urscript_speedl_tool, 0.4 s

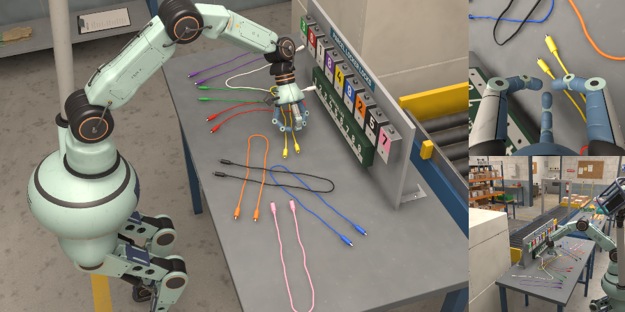R 121 1197 1330, 17 82 -55, -23 57 79, 17, tips 0 -16 133, 14 8 133, -14 8 133. Base. Camera 2088, -4 70 72, 100 6 0

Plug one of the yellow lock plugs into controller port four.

speedl(in_tool([0.001, -0.006, 0.006, -0.02, 0.08, 0.13]), a=5)
rq_move(225)
set_thumb([0.000, 0.000, 0.000])
set_index([0.000, 0.000, 0.000])
set_middle([0.000, 0.000, 0.000])
set_base([0.000, 0.000, 0.000])
